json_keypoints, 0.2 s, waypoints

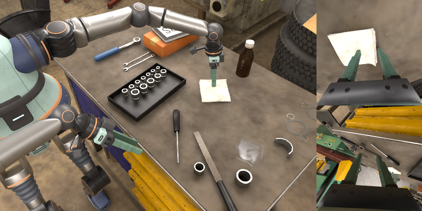R 437 226 981, 47 58 -67, -88 30 -36, 40. L 326 719 878, 11 3 -99, -71 70 -6, 48. Camera 843 4 1651, -53 42 -73, 65 76 -4
{"right": {"points": [381.0, 156.0, 1061.5, 463.6, 216.7, 992.2, 410.2, 234.7, 970.6]}, "left": {"points": [313.1, 715.5, 997.4, 302.1, 743.0, 876.3, 350.4, 695.8, 880.1]}}

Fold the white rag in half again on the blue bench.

{"right": {"points": [381.3, 156.6, 1061.7, 464.0, 217.3, 992.5, 410.6, 235.3, 970.8]}, "left": {"points": [284.3, 740.6, 997.5, 271.9, 768.9, 876.7, 320.4, 721.8, 879.7]}}
